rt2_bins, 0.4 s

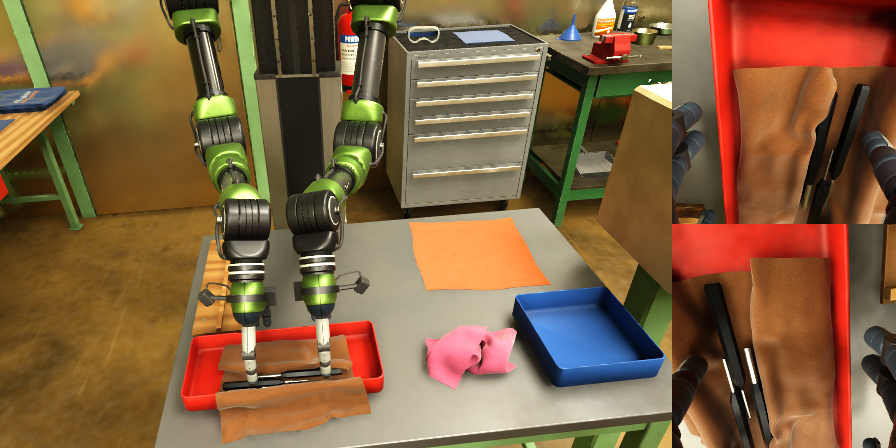R 728 -21 899, 0 0 -100, -100 -4 0, 118, tips 0 -68 145, 12 67 147, -12 67 146. L 715 97 902, 1 0 -100, 99 11 1, 120, tips 0 69 146, 12 -68 147, -12 -68 146. Base. Camera 1353 162 1560, -84 -4 -54, -3 100 -4

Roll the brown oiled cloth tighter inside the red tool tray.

0 128 128 122 128 128 128 16 128 128 128 128 128 128 128 128 128 129 128 120 128 128 128 13 128 128 128 128 128 128 128 128 128 128 128 128
